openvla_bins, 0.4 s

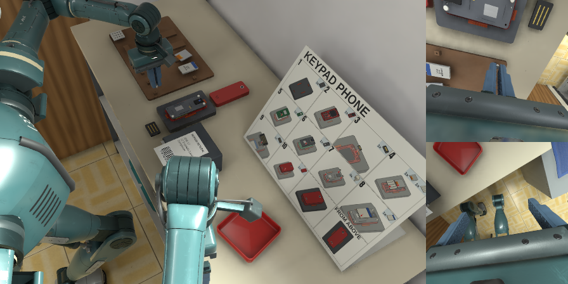R -29 174 646, 0 60 80, 21 78 -58, 110. L -163 -171 1087, 0 60 80, -87 39 -29, 5. Base. Camera 841, 0 -60 -80

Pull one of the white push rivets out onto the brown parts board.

128 128 128 128 128 128 255 92 79 168 129 127 129 0 128 128 128
